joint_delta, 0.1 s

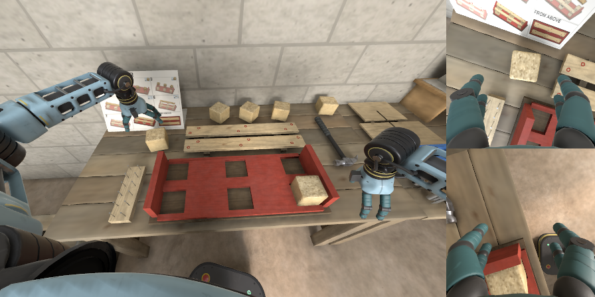R joints 76 66 -84 112 -112 101 45, 438 -351 124, 0 -34 -94, -100 0 0, 102, tips 19 -59 131, 19 59 131, -19 59 132, -19 -59 131. L joints 89 69 -90 84 -103 77 -38, 551 464 161, 24 15 -96, 58 -82 2, 112, tips 19 66 131, 19 -66 131, -19 -66 131, -19 66 131. Torso joints 709. Base. Head 14 49. Camera 129 19 594, 63 16 -76, 24 -97 0

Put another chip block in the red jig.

R492500506500497501500499t500500500i500501500m500500500r500500500 L440451554421460460430500 T502 B500500500
